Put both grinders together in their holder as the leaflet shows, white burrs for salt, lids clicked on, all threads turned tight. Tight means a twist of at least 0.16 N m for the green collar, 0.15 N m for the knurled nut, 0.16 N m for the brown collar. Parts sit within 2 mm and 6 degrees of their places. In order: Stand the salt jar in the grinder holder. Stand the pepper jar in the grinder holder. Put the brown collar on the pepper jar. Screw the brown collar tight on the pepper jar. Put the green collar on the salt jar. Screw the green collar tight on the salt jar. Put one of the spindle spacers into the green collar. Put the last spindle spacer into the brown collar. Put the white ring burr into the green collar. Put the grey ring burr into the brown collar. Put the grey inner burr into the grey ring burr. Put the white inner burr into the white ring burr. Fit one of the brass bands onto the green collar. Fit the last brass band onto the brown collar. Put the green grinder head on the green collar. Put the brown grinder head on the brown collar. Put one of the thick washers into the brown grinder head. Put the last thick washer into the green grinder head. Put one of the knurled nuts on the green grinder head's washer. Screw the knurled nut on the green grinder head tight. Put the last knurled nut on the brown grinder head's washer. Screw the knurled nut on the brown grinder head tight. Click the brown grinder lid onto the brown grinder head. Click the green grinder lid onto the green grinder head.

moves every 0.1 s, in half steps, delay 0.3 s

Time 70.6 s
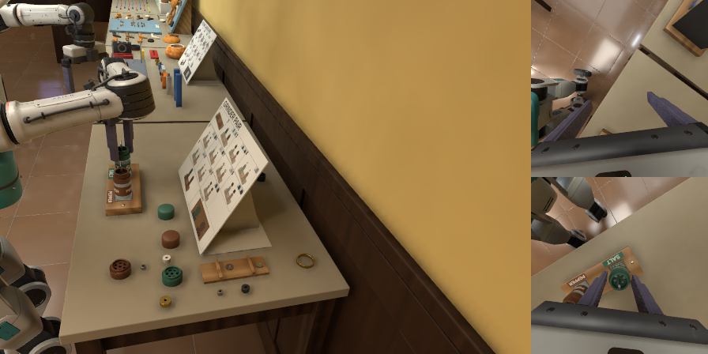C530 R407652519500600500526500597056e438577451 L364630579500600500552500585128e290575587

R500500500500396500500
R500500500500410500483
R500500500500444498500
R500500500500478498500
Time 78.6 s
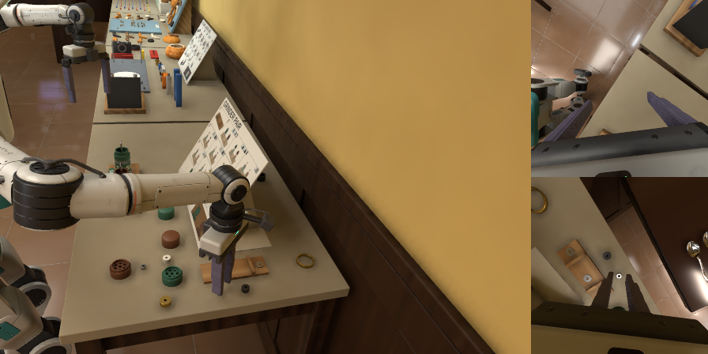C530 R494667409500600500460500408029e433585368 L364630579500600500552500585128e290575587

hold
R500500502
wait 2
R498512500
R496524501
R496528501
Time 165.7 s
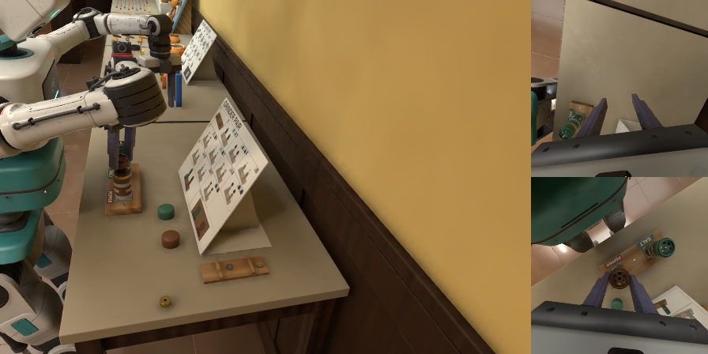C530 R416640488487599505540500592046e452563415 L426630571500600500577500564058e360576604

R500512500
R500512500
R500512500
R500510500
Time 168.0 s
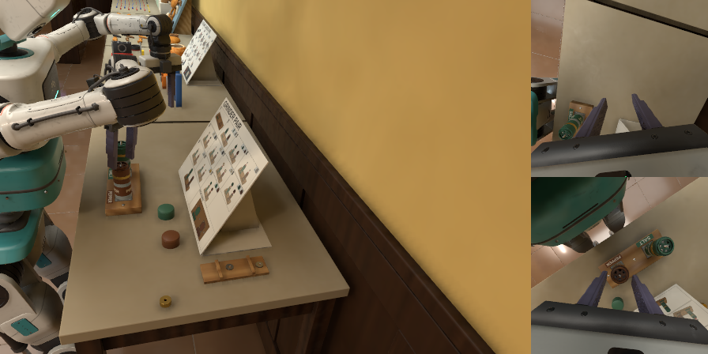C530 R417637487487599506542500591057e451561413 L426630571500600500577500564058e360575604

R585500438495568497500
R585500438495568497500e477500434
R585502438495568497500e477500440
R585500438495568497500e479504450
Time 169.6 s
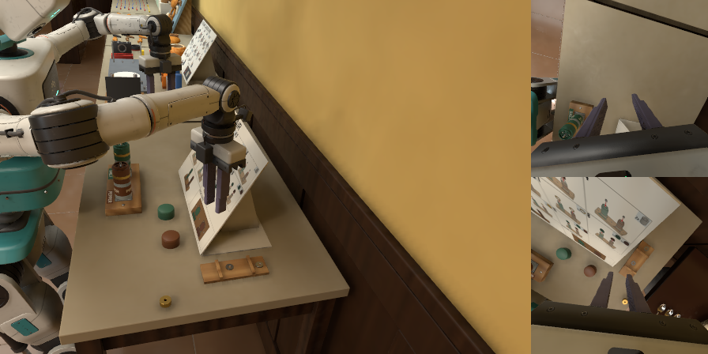C530 R488633435500600502566501425030e441563375 L426630571500600500577500564058e360576604

R503606497e514534505
R502592500
R500568502
R500546500
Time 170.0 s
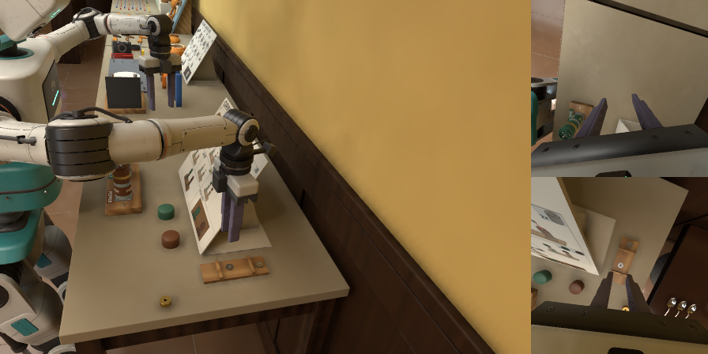C530 R496649429499600500546500411030e444570377 L426630571500600500577500564058e360576604

R498526500
R500512500
hold
R500500500
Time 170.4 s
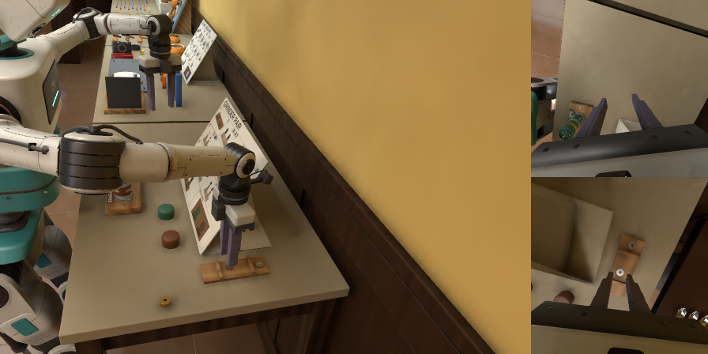C530 R496665428500600500546500411030e446575378 L426630571500600500577500564058e360576604

hold
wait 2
R500510500
R500520498500500500496
R500524498
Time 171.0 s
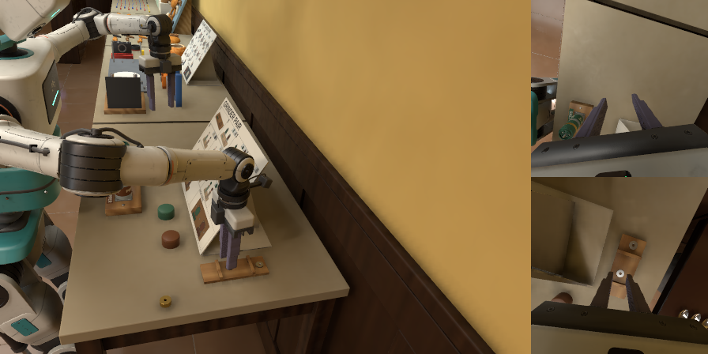C530 R496667429500600500546500411030e446576378 L426630571500600500577500564058e360576604

R500518500
R500510500
R500502500500500500489
R500500500
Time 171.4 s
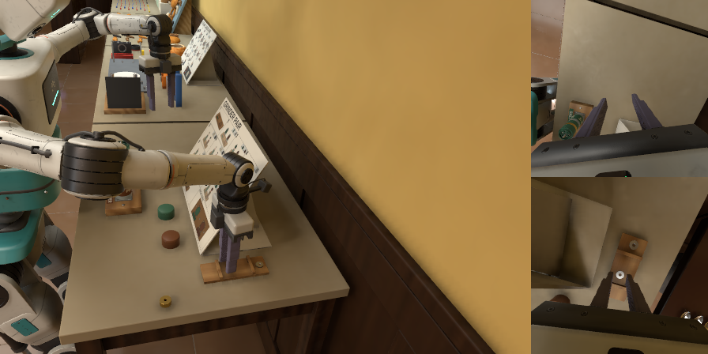C530 R496670428500600500546500411030e446577378 L426630571500600500577500564058e360576604

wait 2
R500498500
R500486500
R500470500
R498440500
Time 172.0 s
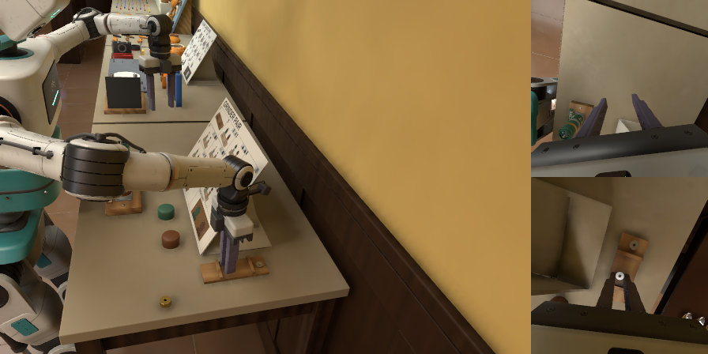C530 R496671428500600500546500411019e447578378 L426630571500600500577500564058e360576604

R495414503
R481410515e486458495
R462422528
R437444546
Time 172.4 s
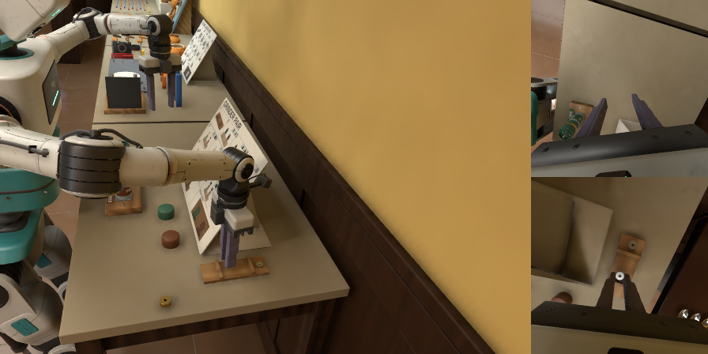C530 R496664428500600500546500411019e445575377 L426630571500600500577500564058e360576604

R416466562
R404480569
R401484574e501470522
R401484574
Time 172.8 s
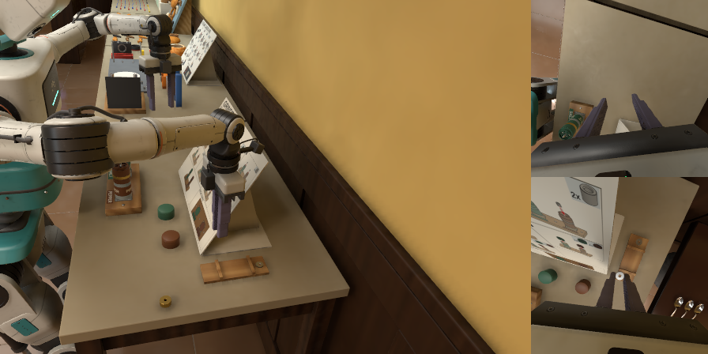C530 R488647435501600500546500411019e442567376 L426630571500600500577500564058e360576604

R399484575
R399484575
R401484574
R399484576e507462570
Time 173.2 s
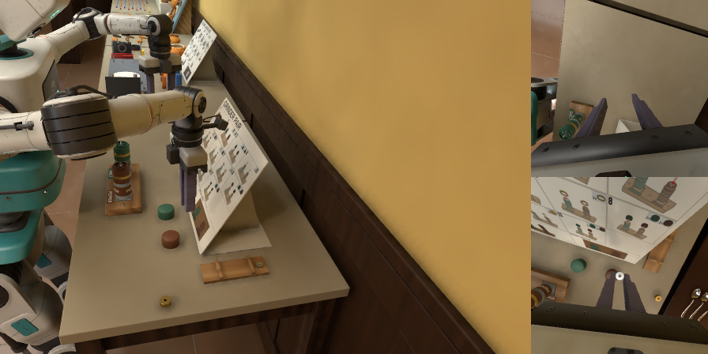C530 R466642450501600500546499411019e443561381 L426630571500600500577500564058e360576604

R399484576e503460580
R399482575e498464585
R403484574e493468588
R415490564e490474583
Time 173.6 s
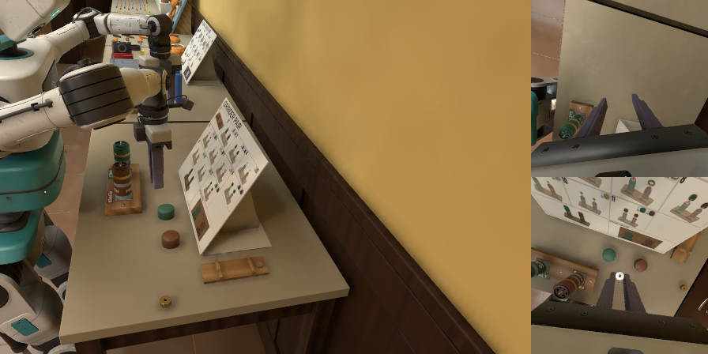C530 R444639467501600500546499411019e445553394 L426630571500600500577500564058e360576604

R431496552
R453502536
R473506523
R486506512
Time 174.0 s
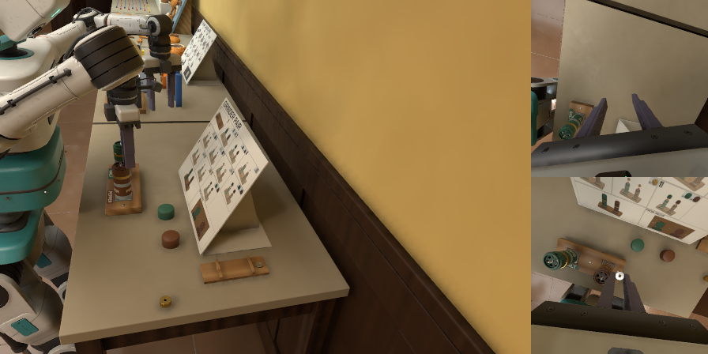C530 R423636482501600499547499411019e443546414 L426630571500600500577500564058e360576604

R495502505
R499500502
hold
hold
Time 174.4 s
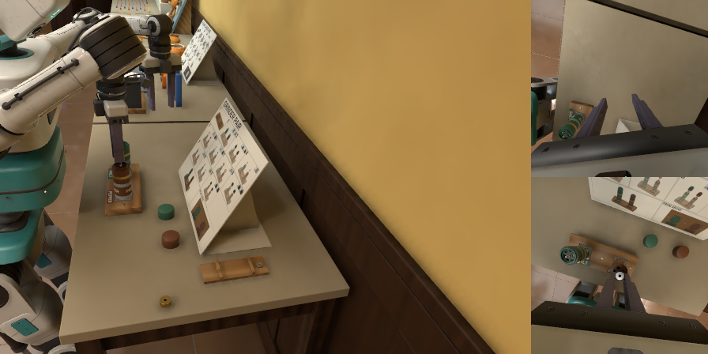C530 R415637487500600500546500411019e442544422 L426630571500600500577500564058e360576604

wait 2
R500502500
R500504500
R500508500
R500510500
R500512500
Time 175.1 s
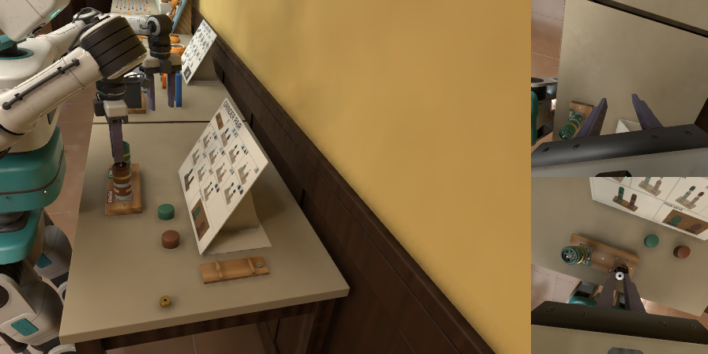C530 R415637488500600500546500411019e442545422 L426630571500600500577500564058e360576604

R500512500
R500510500
R500510500
R500510500
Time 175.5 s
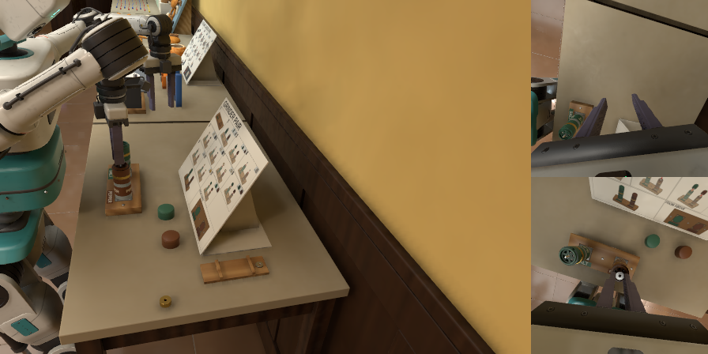C530 R415639488500600500546500411019e442545423 L426630571500600500577500564058e360576604

hold
hold
R500500500500500500512
hold
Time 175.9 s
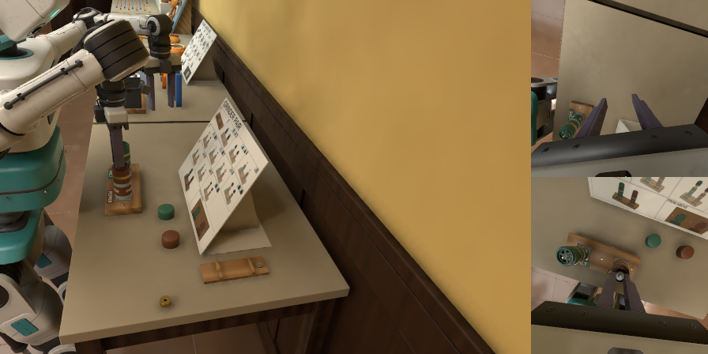C530 R415641488500600500547500411018e443546423 L426630571500600500577500564058e360576604

hold
hold
hold
hold
hold
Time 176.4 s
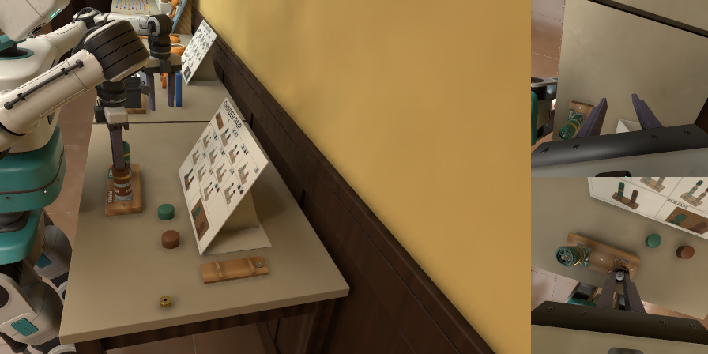C530 R415641488500600500547500411028e443546423 L426630571500600500577500564058e360576604

R501494498500498500500
R505486495500496500500
R522480482500484500500
R545478464500470500500
R567486446500454500500
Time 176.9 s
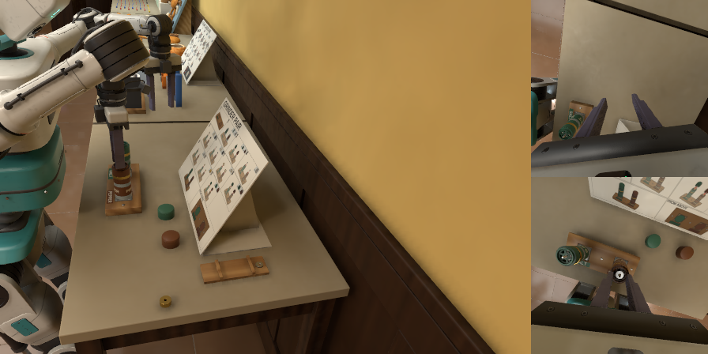C530 R415640487500600500547500412030e443546423 L426630571500600500577500564058e360576604

R586496431500440500500
R595502425500434500500
R594506423500434500500e499542405
R596510423498434499500
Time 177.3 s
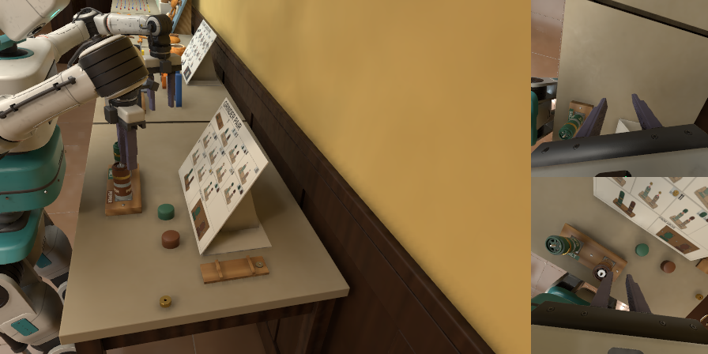C530 R427636478500600500570500429030e445549410 L426630571500600500577500564058e360576604

R596516423498432499500
R596522423500432498500
R599522424500434498500
R597522424498434499500
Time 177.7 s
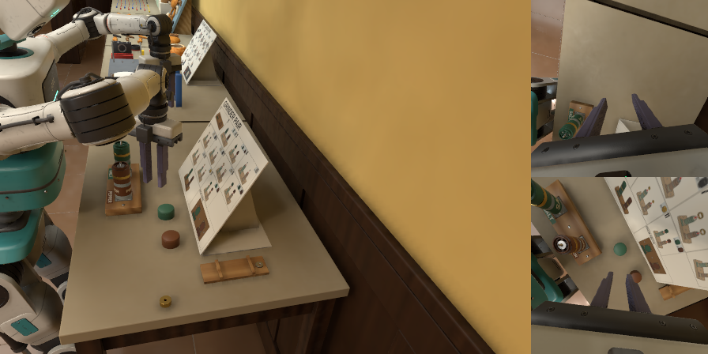C530 R448638461499600500596501472030e446560388 L426630571500600500577500564058e360575604

R597522424498432499500e485522465
R597522424500432498500
R599520424500432498500
R599522424500432498500
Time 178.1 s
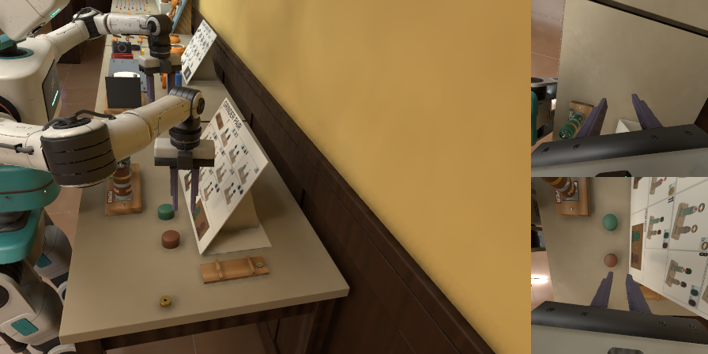C530 R470643444499600500597501523030e443570375 L426630571500600500577500564058e360575604

R597522426500432498500
R598528439499432496500
R599536459499434496500
R595546493500436498500
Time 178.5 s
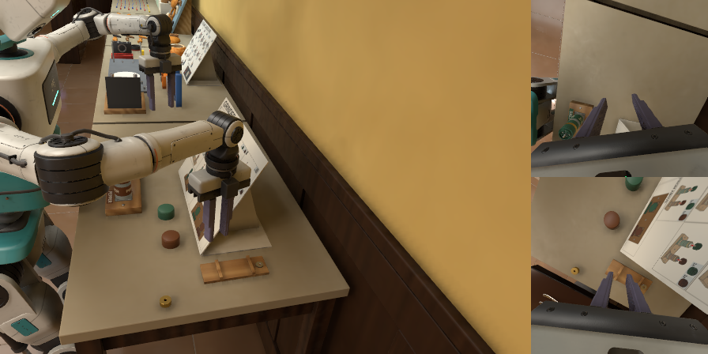C530 R491648427499600500573501569030e442575371 L426630571500600500577500564058e360576604

R585552526500440498500
R560548549499456496500
R529538561499474496500
R509528553499486496500
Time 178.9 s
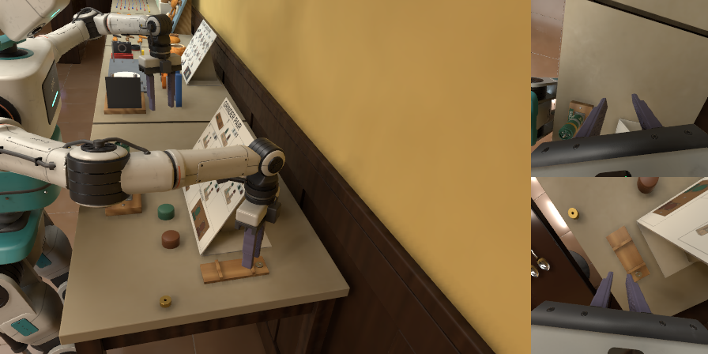C530 R512657420498600500531500595030e447581379 L426630571500600500577500564058e360576604

R501522537
R499514521501498498500
R499506511
R499502504e503496503
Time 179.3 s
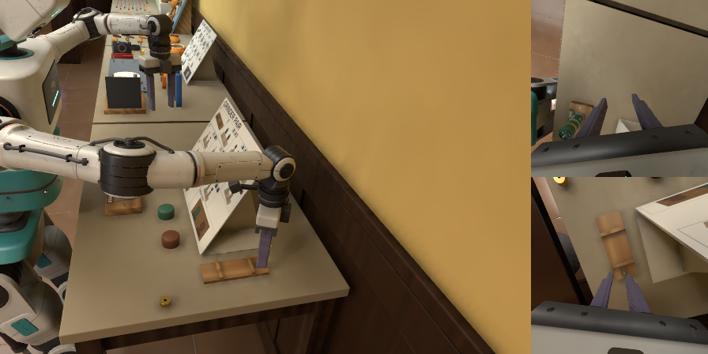C530 R517665431500600499513501599030e453586393 L426630571500600500577500564058e360576604

R500500502500500500500e501494504
R500500502e500498502
Re500496502
hold
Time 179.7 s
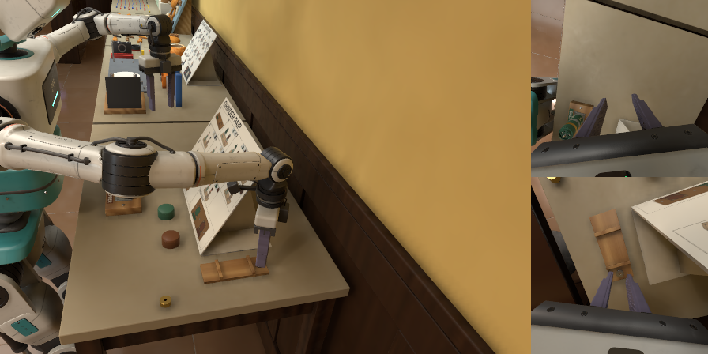C530 R517667433500600500513500599030e454586394 L426631571500600500577500564058e360576604

hold
R500510500
R500520500500500500496
R500522498
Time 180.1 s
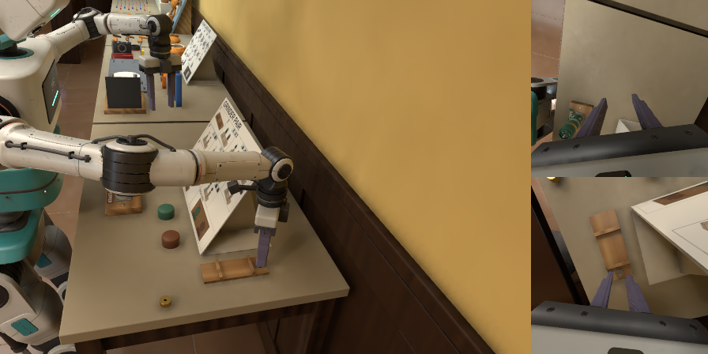C530 R517666433500600500513500599030e454586395 L426630571500600500577500564058e360575604

R500518500
R502510500
R500504500500500500489
hold
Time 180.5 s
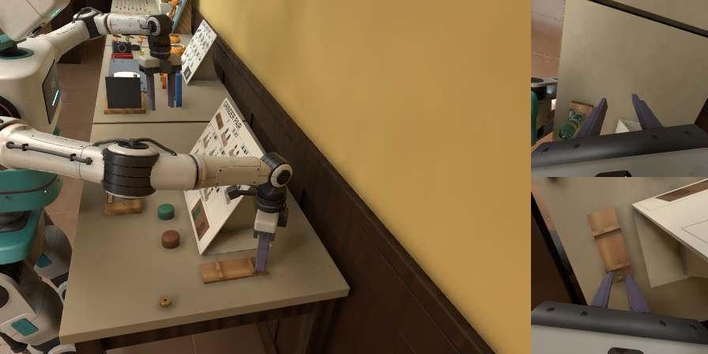C530 R517670433500600500513500599026e454587395 L426630571500600500577500564058e360575604

R500498498 L500500500500498500482
R502490493 L505498503500494500500
R504480484 L514498505500488500500
R502468467 L530506511500474500500
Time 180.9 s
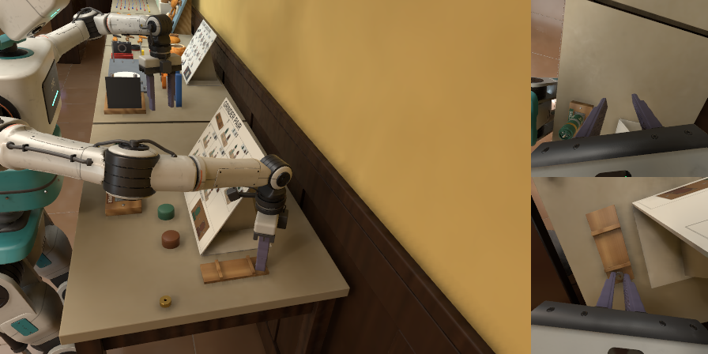C530 R517671433500600500513500599019e454588395 L426630571500600500576500564058e360575604

R493458448 L546520519502458501500
R465458441 L560532524502446501500
R433460445 L566540527502438500500
R408464461 L569540528502436500500e552500479
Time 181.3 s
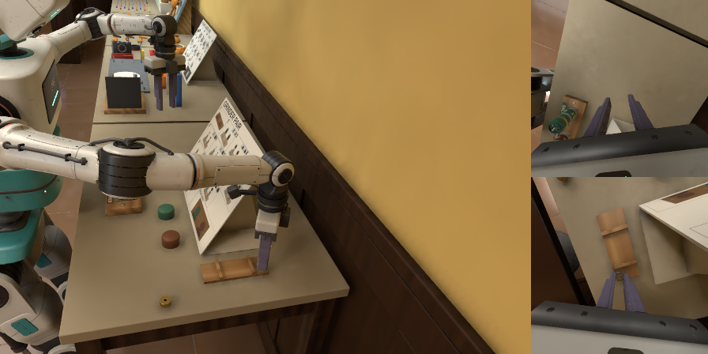C530 R517666427500600500513500599019e453586392 L431631573499600500565500576040e362575603

R395468485 L567536529502436501500
R400470519 L564526525502436500500
R408470552 L557520521500434500500
R414472577e501480506 L552512518500434500500
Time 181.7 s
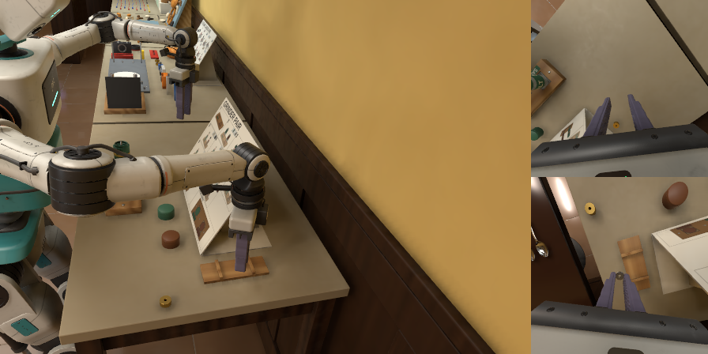C530 R501657417502600500513500599019e444581373 L446640579497600500524500597040e373576599

R420474592e517476529 L549506517502436500500
R419474598e524476539 L548506511502436500500
R419472598e526474547 L548512501500436500500
R421472598 L544524477500436500500
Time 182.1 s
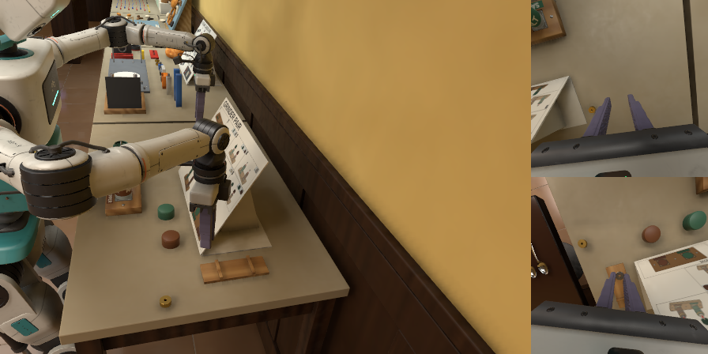C530 R481651429501600500513500599019e439578366 L458644583496600498474500596040e385577593

R422472600 L537536452500436500500
R421474598 L536548427500436500500
R421474598e524468581 L532558414498436500500
R421472598e518462590 L526558415498444500500
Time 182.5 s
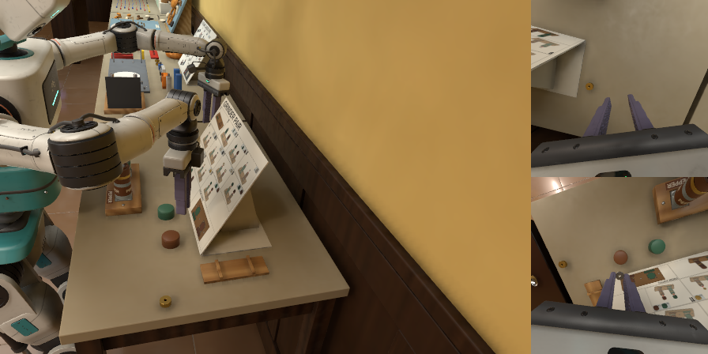C530 R464644451501600499513501599019e444572377 L468648581496600496430500572040e394579586

R423472597 L522554431500452500500
R423476597 L516542455500468500500
R421480596 L509528477498484499500
R421484598e492476607 L502514491
